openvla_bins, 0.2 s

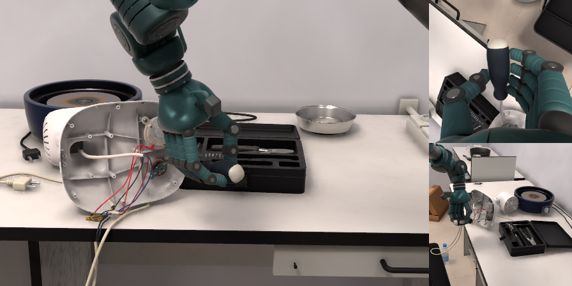R 5 38 1052, 44 84 32, -76 54 -36, 24, tips 0 -23 145, 35 18 146, 12 19 146, -12 18 146, -35 16 147. Camera 510, 2 -94 -33

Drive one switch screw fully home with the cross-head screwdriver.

129 127 129 128 128 128 19 128 128 128 128 128 128 128 128 128 128 128 128 128 128 128
